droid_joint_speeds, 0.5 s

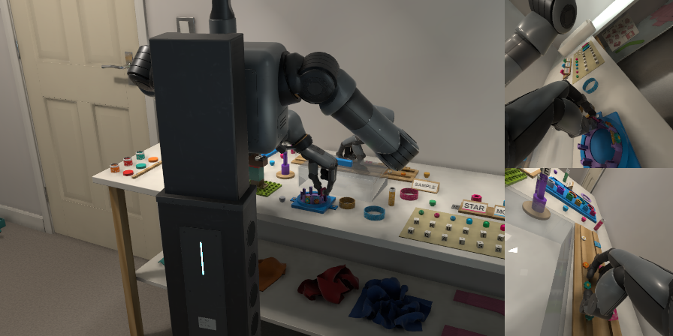R joints 15 44 -22 96 66 -60 -33, 569 -249 15, 1 1 -100, 62 79 1, 10, tips 17 27 108, 26 65 109, 6 44 75, -13 40 66. L joints 52 19 -91 116 33 -49 23, 263 -211 59, 1 -7 -100, 3 100 -7, 0, tips 16 -36 124, 24 -56 125, 6 -45 64, -14 -43 56. Torso joints 650. Base. Camera -1179 -463 725, 88 29 -38, 30 -95 -3

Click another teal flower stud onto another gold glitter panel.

[0.00, 0.00, 0.00, 0.00, 0.00, 0.00, 0.00, 0.99, 0.000, 0.010, -0.002, -0.002, -0.017, 0.000, 0.000, 0.000, 0.000, 0.000, 0.000, 0.000, 0.14, 0.00, -0.11, -0.10, 0.24, 0.23, -0.26, 1.00, 0.001, 0.000, -0.002, 0.000, 0.000, 0.000, 0.000, 0.000, 0.000, 0.000, 0.000, 0.000, 0.000, 0.000, 0.000, 0.000]
